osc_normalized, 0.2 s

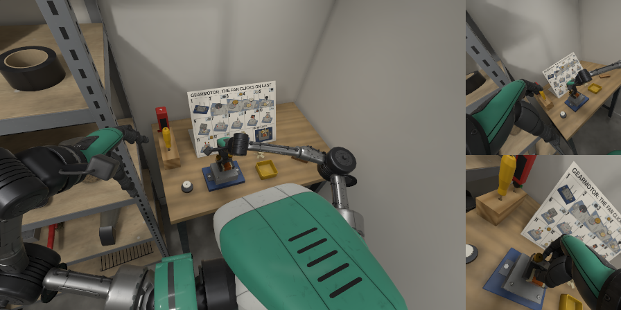R 529 4 114, -1 0 -100, 99 11 -1, 14, tips 15 27 124, 15 68 125, 6 44 74, -10 40 66, -21 40 59. L 278 252 458, 14 -36 -92, -96 17 -22, 96, tips 15 12 123, 21 -106 124, 4 -106 125, -12 -107 122, -28 -104 102. Base. Camera -25 160 850, 59 -21 -77, -21 -97 11

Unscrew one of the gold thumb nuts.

[0.013, 0.012, 0.000, -0.002, 0.000, -0.147, 0.65, 0.000, 0.000, 0.000, 0.000, 0.010, -0.001, 0.000, 0.000, 0.000, 0.000, 0.000, 0.000, 0.000, 0.000, 0.000, 0.000, 0.000, 0.000, 0.000, 0.000, 0.000, -1.00, 0.000, 0.000, 0.000, 0.000, 0.000, 0.000, 0.000, 0.000, 0.000, 0.000, 0.000, 0.000, 0.000, 0.000, 0.000, 0.000, 0.000, 0.000]
